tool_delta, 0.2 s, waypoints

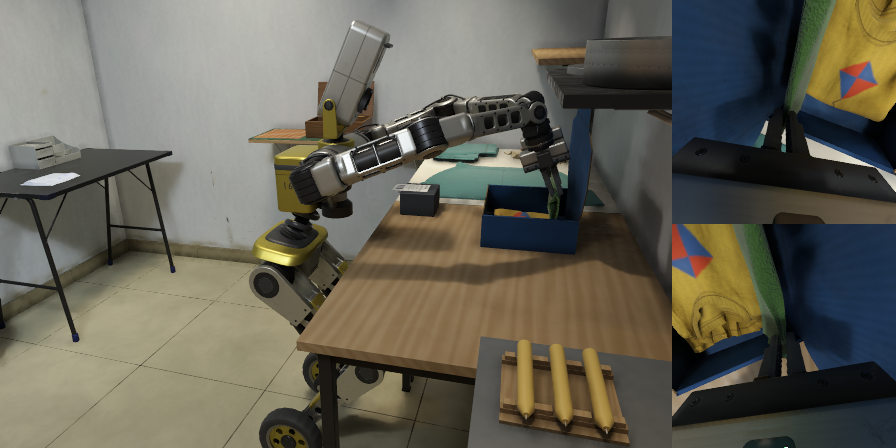R 548 395 1275, 35 93 -12, 88 -37 -30, 8. L 614 394 1464, 35 93 -12, -88 37 30, 7. Base. Camera 1307, -1 34 94, 100 4 0

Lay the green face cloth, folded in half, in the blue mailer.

R500495508500500500499 L500504508500500500501 B500500500
